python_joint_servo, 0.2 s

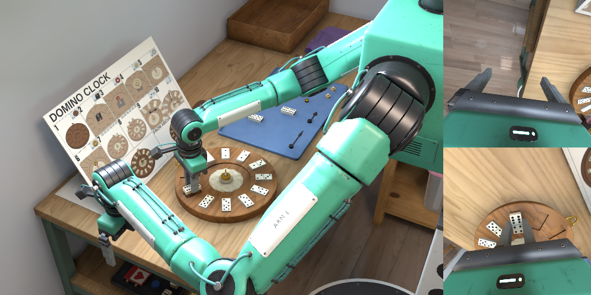R joints 47 -4 -69 60 42 -86 -2, 580 102 61, 0 0 -100, 86 -51 0, 23. L joints 26 42 -28 89 48 -95 20, 575 402 121, 0 0 -100, 0 -100 0, 110. Torso joints 777. Base. Camera -80 1058 1155, 39 -66 -64, -87 -49 -2
right.servo_j([0.826, -0.068, -1.204, 1.052, 0.735, -1.495, -0.033])
right.gripper.move(0.023)
left.servo_j([0.451, 0.735, -0.486, 1.556, 0.833, -1.662, 0.345])
left.gripper.move(0.110)
torso.move(0.777)
base.move(0.000, 0.000, 0.000)

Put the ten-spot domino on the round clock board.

right.servo_j([0.824, -0.069, -1.207, 1.049, 0.735, -1.492, -0.041])
right.gripper.move(0.015)
